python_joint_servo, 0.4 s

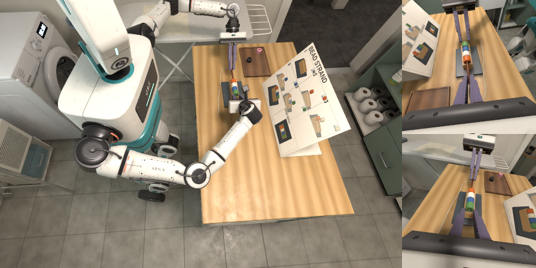R joints 68 0 -71 64 -81 61 -53, 468 215 73, -16 75 -64, 98 22 0, 24. L joints 25 80 -28 84 -56 80 -84, 428 400 72, 14 -67 -73, -98 -21 1, 7. Torso joints 368. Base. Camera 381 -396 891, -6 43 -90, 99 15 1
right.servo_j([1.180, 0.008, -1.247, 1.119, -1.409, 1.060, -0.916])
right.gripper.move(0.024)
left.servo_j([0.438, 1.394, -0.487, 1.458, -0.974, 1.404, -1.472])
left.gripper.move(0.007)
torso.move(0.368)
base.move(0.000, 0.000, 0.000)

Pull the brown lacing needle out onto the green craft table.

left.servo_j([0.462, 1.357, -0.498, 1.553, -1.022, 1.349, -1.368])
left.gripper.move(0.000)
